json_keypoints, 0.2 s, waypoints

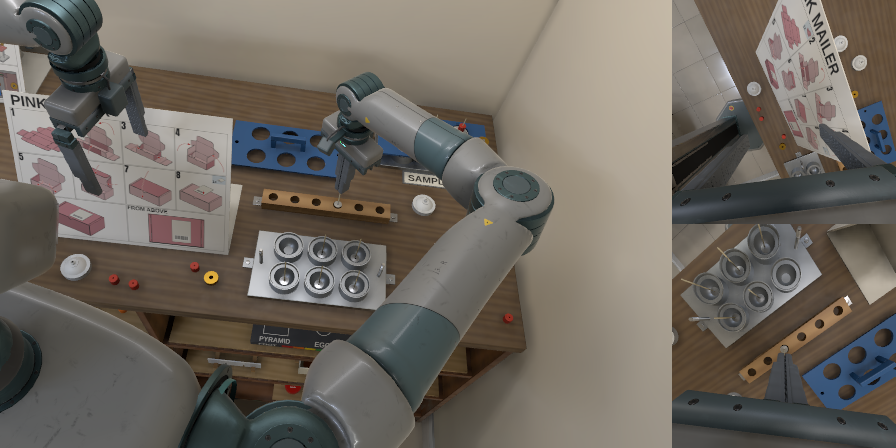R 676 -143 102, 0 0 -100, 50 86 0, 1. L 436 201 290, -1 0 -100, 100 0 -1, 128. Base. Camera 25 -244 950, 54 8 -84, 32 -94 12
{"right": {"points": [675.4, -142.6, 221.9, 670.5, -151.6, 101.9, 681.0, -133.5, 102.0]}, "left": {"points": [436.2, 201.4, 410.1, 509.5, 201.1, 289.7, 361.5, 200.9, 290.5]}, "base": [0.0, 0.0, 0.000]}

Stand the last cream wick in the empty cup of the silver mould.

{"right": {"points": [645.9, -130.3, 275.9, 641.1, -138.8, 155.9, 651.1, -121.5, 156.0]}, "left": {"points": [435.7, 201.5, 410.2, 509.1, 201.1, 289.8, 361.1, 201.0, 290.6]}}
